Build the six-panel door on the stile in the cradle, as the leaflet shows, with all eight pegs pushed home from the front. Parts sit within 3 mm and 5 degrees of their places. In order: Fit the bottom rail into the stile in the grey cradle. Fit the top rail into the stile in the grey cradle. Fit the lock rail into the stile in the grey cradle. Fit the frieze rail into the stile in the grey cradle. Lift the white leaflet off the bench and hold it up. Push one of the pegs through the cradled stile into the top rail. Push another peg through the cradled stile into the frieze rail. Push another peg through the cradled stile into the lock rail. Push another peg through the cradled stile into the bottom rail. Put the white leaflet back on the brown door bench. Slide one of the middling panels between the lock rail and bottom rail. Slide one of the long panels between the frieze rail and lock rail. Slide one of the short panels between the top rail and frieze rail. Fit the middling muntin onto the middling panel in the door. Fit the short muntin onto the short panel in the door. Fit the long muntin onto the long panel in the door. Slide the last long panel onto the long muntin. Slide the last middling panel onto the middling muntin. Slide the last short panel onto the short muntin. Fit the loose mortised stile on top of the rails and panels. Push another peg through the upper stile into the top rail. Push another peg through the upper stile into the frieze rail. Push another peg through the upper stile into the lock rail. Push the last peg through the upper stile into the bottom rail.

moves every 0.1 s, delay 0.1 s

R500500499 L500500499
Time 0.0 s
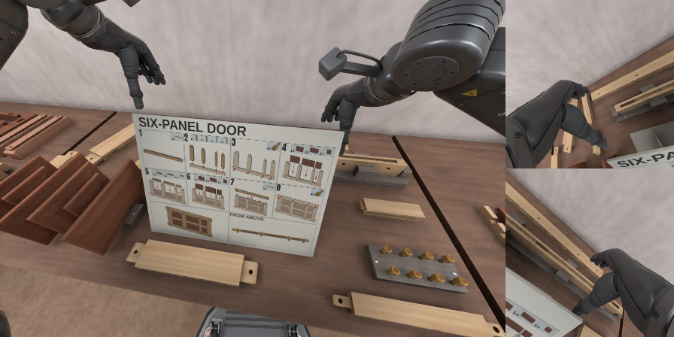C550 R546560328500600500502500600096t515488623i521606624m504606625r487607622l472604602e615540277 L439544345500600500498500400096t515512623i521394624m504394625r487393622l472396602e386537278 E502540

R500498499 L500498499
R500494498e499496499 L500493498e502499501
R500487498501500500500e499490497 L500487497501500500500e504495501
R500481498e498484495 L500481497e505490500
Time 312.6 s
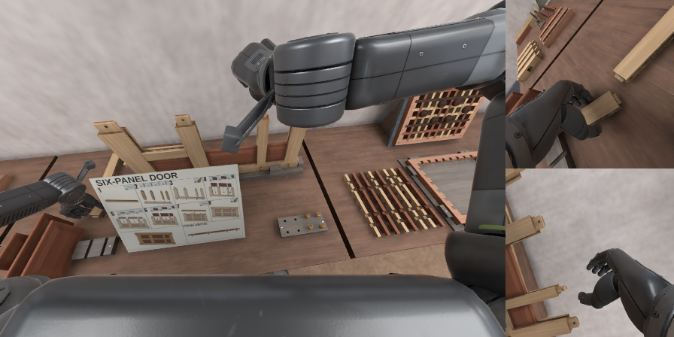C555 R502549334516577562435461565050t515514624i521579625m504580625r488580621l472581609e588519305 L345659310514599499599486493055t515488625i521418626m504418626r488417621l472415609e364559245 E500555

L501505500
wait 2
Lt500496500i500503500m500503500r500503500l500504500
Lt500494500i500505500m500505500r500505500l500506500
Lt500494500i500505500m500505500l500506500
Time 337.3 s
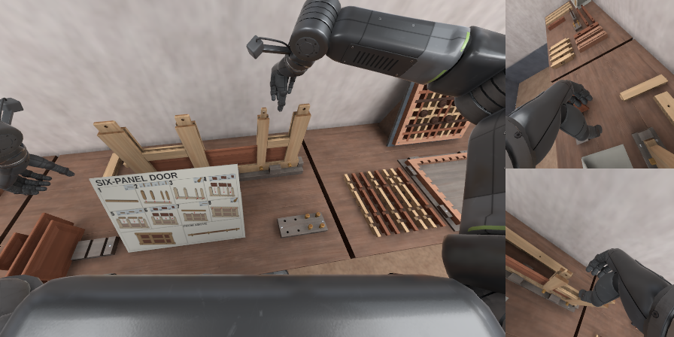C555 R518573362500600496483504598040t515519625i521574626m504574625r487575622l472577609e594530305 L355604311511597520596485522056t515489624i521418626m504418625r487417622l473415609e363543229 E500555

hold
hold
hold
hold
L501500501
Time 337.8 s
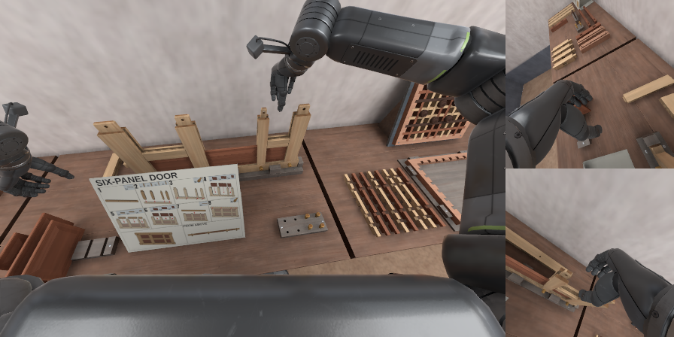C555 R518573362500600496483504598040t515519625i521574626m504574625r487575622l472577609e594530305 L354605311510598519597486522056t515489624i521418626m504418625r487417622l473415609e363544230 E500555

hold
hold
L501500500
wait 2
B503503497
L501500500 B513511490
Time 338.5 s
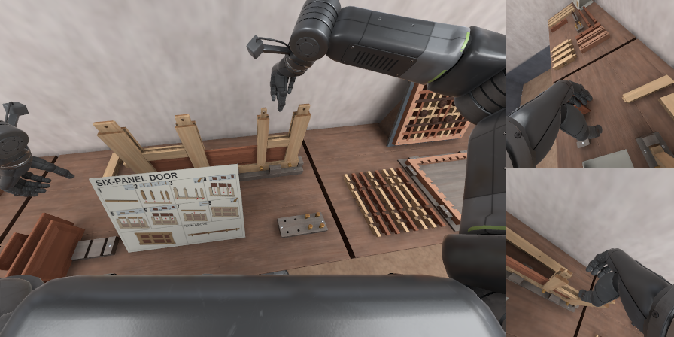C555 R518573362500600496483504598040t515519625i521574626m504574625r487575622l472577609e594530305 L354604311510598519597486522056t515489624i521418626m504418625r487417622l473415609e363544230 E500555

B526521480
B536528473
B539531470
B536529472
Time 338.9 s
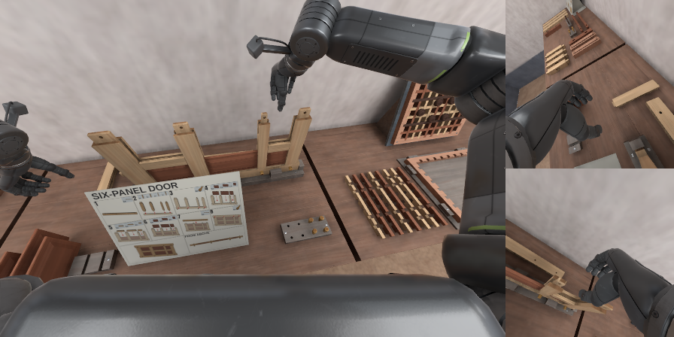C554 R518573362500600497483503598040t515519625i521574626m504574625r487575622l472577609e593530306 L354604312510598520597486522056t515489624i521418626m504418625r487417622l473415609e362544231 E500555

R502500498 B526521479
B513510490
hold
hold
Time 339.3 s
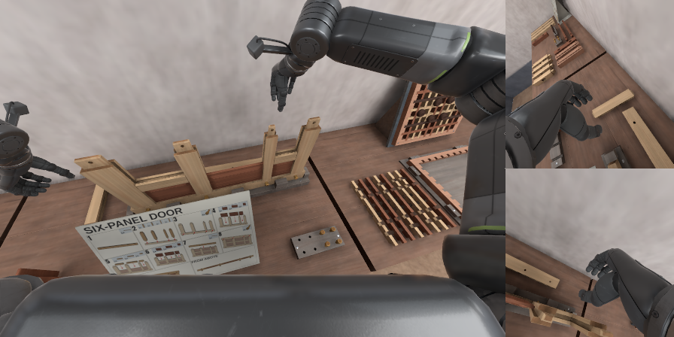C555 R519573361501600496483504598040t515519625i521574626m504574625r487575622l472577609e596530304 L355605311510598519597486522056t515489624i521418626m504418625r487417622l473415609e364544228 E500555

hold
hold
hold
hold
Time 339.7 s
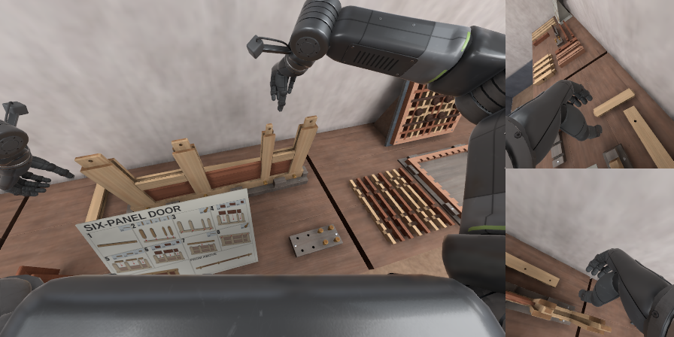C555 R518573362500600497483503598040t515519625i521574626m504574625r487575622l472577609e593530306 L354604311510598519597486522056t515489624i521418626m504418625r487417622l473415609e362544231 E500555

hold
hold
hold
hold
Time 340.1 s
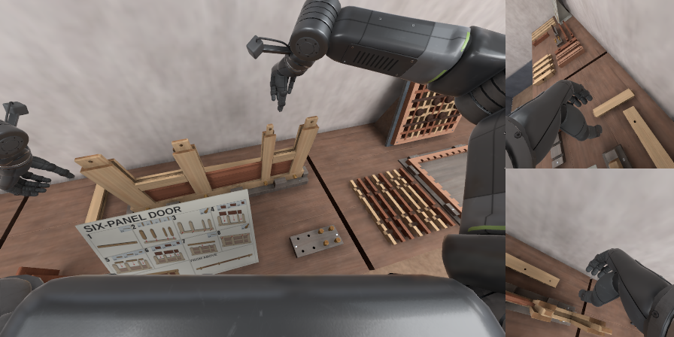C555 R518573362500600496483504598040t515519625i521574626m504574625r487575622l472577609e594530305 L354604311510598519597486522056t515489624i521418626m504418625r487417622l473415609e363544230 E500555

R500501500 L488518499496499502500
R499502500 L477536499492498504500
L473549500490498505500
L476551501490499505500
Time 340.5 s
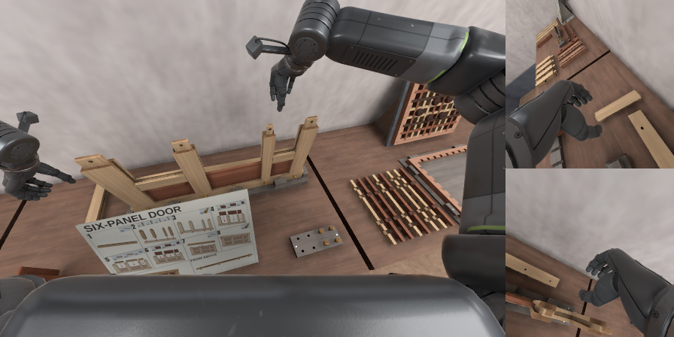C555 R517573362500600496483504598040t515519625i521574626m504574625r487575622l472577609e594530306 L348614311506599512597491525056t515489624i521418626m504418625r487417622l473415609e363546233 E500555

L483553501491499505500
L489553501493499504500
L495551501496499503500
L498546500
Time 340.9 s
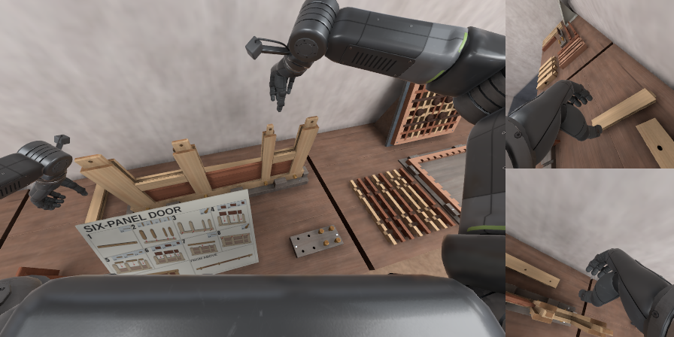C555 R517573362500600496483504598040t515519625i521574626m504574625r487575622l472577609e594530306 L342632311502600501597498526056t515489624i521418626m504418625r487417622l473415609e364555243 E500555

L500529500
R501500499
L501500499
hold
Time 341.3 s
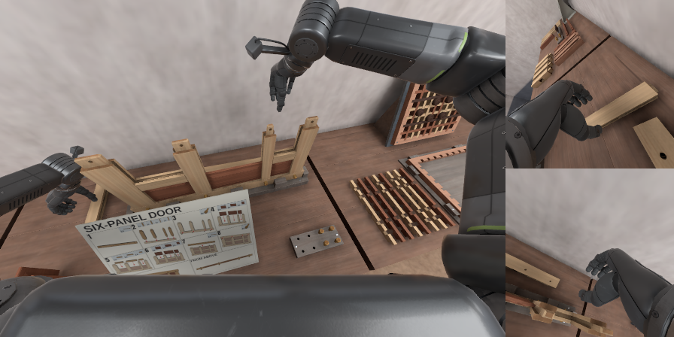C555 R517573362500600496483504598040t515519625i521574626m504574625r487575622l472577609e594530306 L341645311500600500596500527056t515489624i521418626m504418625r487417622l473415609e365561247 E500555

hold
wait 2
L501509500
L501519500
L501529500
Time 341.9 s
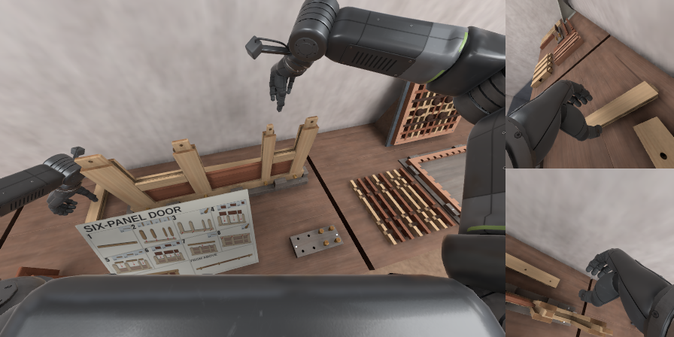C555 R517573362500600496483504598040t515519625i521574626m504574625r487575622l472577609e593530306 L341647311500600500596500527056t515489624i521418626m504418625r487417622l473415609e365561247 E500555

L500531500
L500527499
L501520499
L501512499500499501500
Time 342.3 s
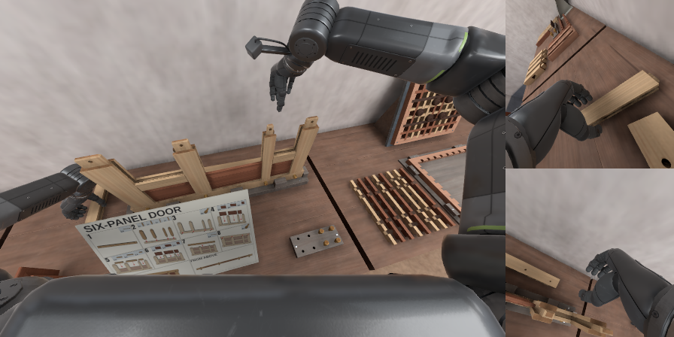C555 R517573362500600496483504598040t515519625i521574626m504574625r487575622l472577609e594530305 L341658311500600500596500527056t515489624i521418626m504418625r487417622l473415609e367567251 E500555

L501506500
hold
hold
Lt500497500i500502500m500503500r500503500l500503500
Lt500495500i500505500m500505500r500505500l500505500
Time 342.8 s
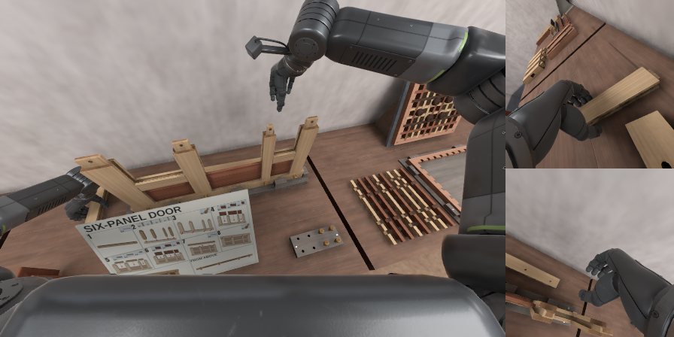C555 R517573362500600496483504598040t515519625i521574626m504574625r487575622l472577609e593530306 L341661311500600500596500528056t515489624i521418626m504418625r487417622l473415609e368569252 E500555

Lt500495500m500505500r500505500l500505500
Lt500495500i500505500m500505500r500505500l500505500
Lt500496500i500506500m500505500r500505500l500505500
Lt500496500i500506500m500505500r500505500l500505500
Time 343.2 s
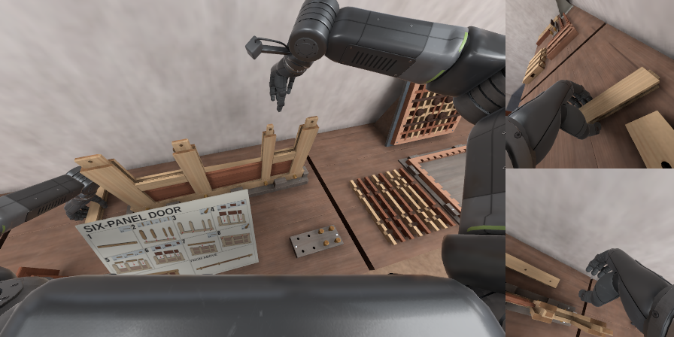C555 R517573362500600496483504598040t515519625i521574626m504574625r487575622l472577609e593530306 L341661311499600500596501527044t515483624i521424626m504424625r487424622l473422609e368569252 E500555

Lt500496500i500506500m500505500r500505500l500505500
Lt500496500i500506500m500505500r500505500l500505500
Lt500501500i500504500m500505500r500505500l500505500
Lt500496499i500503499m500501499r500506500l500506500
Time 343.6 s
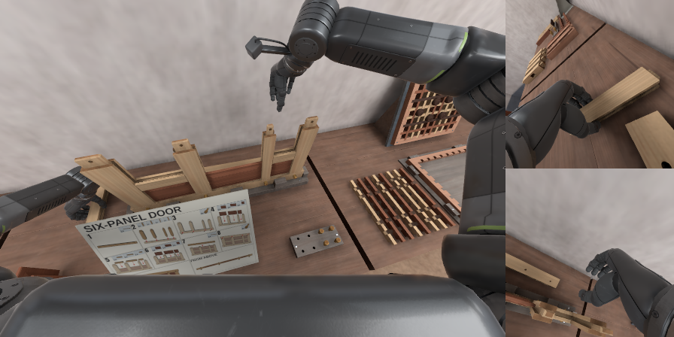C555 R517573362500600496483504598040t515519625i521574626m504574625r487575622l472577609e594530306 L341661311499600500596501527036t515481625i521430626m504429626r487429622l473428609e367569252 E500555

Lt501485497i500506498m500501499r500501500
Lt501476494i500509497m500503498r500502499
Lt501475494i500511497m500505499r501503499
Li500513497m500506499l500501500
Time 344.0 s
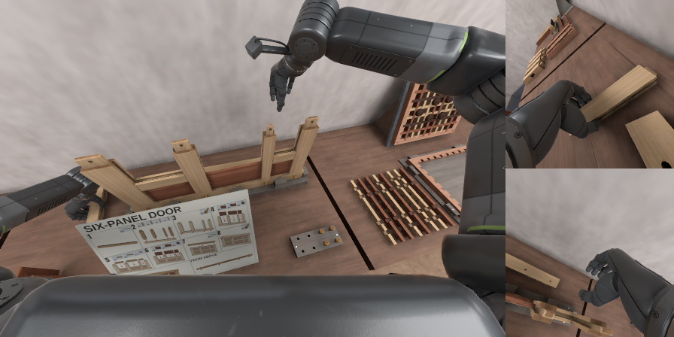C555 R517573362500600496483504598040t515519625i521574626m504574625r487575622l472577609e594530306 L341661311500600500596500527032t516477624i521431625m504431625r487431622l473433609e368569252 E500555

Lt500479495i500514497
Lr500504499
Lm500505498l500502500
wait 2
R482497490503493503500t500496500i500504500m500504501r501504500l500504500 L501486499
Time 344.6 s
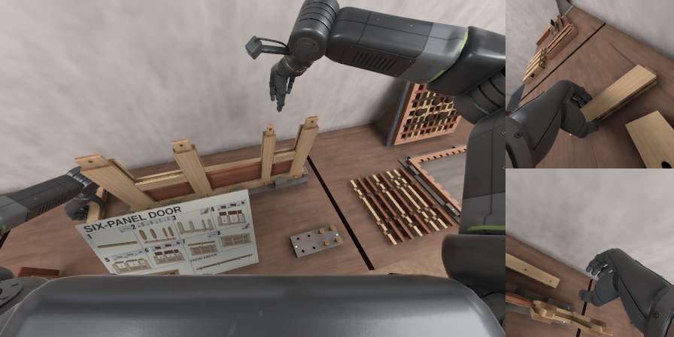C555 R517573362500600496483504598040t515519625i521574626m504574625r487575622l472577609e594530306 L341661311500600500596501527031t516478624i521432625m504432625r487431622l473434609e368569252 E500555

R462494481506487505500 L501471499
R454494476509484506500m500503500r500503500 L501456500502502498500
R458495476511484505500e492500504 L504451501504504496500t499478494l501502500
R463493477513485505500 L510448505508507494500
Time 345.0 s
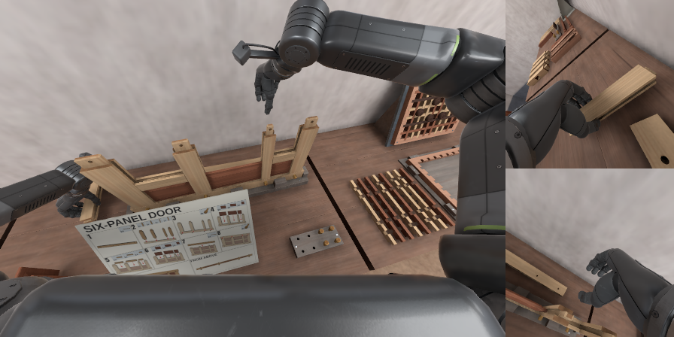C555 R505571356495600503469495595047t515516625i521578626m504578626r488579622l472580609e591531307 L341651311500600501596499527031t516478624i521432625m504432625r487431622l473434609e366564248 E500555

R466490476515486505500 L518448509511510492500
R471488476516488504500 L524453512513512490500
R473485476517489503500 L528457513513513490500
R477482479517491502500 L530461515512513491500
